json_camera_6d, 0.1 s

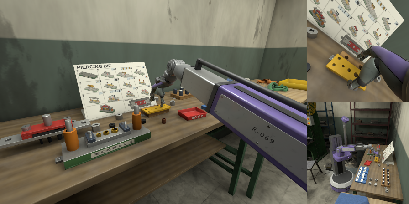R 18 -2 781, -4 92 38, -54 -34 77, 77, tips 15 1 122, 24 94 122, 6 92 123, -8 31 78, -19 32 70. Base. Camera 323, 0 -95 -33
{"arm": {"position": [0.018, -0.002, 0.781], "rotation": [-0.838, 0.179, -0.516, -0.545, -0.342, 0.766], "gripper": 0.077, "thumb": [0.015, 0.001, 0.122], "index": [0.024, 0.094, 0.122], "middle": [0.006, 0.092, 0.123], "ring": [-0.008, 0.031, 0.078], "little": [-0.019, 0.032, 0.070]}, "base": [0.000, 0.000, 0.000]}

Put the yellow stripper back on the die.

{"arm": {"position": [0.020, 0.011, 0.782], "rotation": [-0.842, 0.180, -0.508, -0.538, -0.350, 0.767], "gripper": 0.072, "thumb": [0.015, 0.004, 0.122], "index": [0.024, 0.090, 0.123], "middle": [0.006, 0.091, 0.123], "ring": [-0.008, 0.031, 0.078], "little": [-0.018, 0.032, 0.070]}, "base": [0.000, 0.000, -0.001]}
